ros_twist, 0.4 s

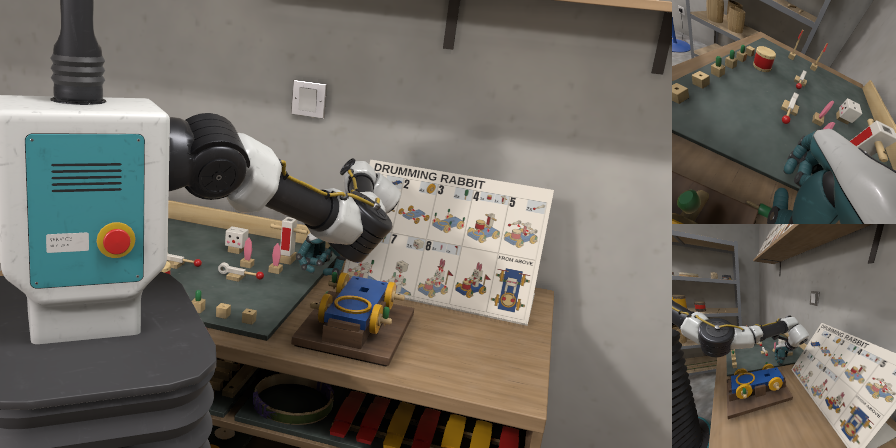R 387 -533 45, -18 14 -97, 67 74 -2, 9, tips 18 30 106, 18 64 107, 6 44 74, -10 40 66, -21 39 60. Base. Camera -1039 92 690, 86 -40 -32, -39 -92 9

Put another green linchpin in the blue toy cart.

twist: {linear: {x: -0.033, y: -0.040, z: -0.043}, angular: {x: -0.08, y: -0.14, z: 0.02}}
gripper: {position: 0.009}
thumb: {thumb_x: 0.000, thumb_y: 0.000, thumb_z: 0.000}
index: {index_x: 0.000, index_y: 0.000, index_z: 0.000}
middle: {middle_x: 0.000, middle_y: 0.000, middle_z: 0.000}
ring: {ring_x: 0.000, ring_y: 0.000, ring_z: 0.000}
little: {little_x: 0.000, little_y: 0.000, little_z: 0.000}
cmd_vel: {linear: {x: 0.000, y: 0.000}, angular: {z: 0.000}}
